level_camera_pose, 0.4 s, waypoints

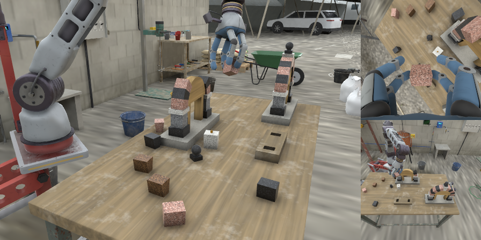R 139 143 859, -11 92 -39, -40 32 86, 66, tips 18 -41 146, 18 41 146, -18 28 146, -18 -28 146. Base. Camera 423, 0 35 94, 100 0 0
R535536465489592461460532586066t500500500i500500500m500500500r500500500 B500500500

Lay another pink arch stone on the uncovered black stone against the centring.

R527535492478584451422515560066m500484496r500516496
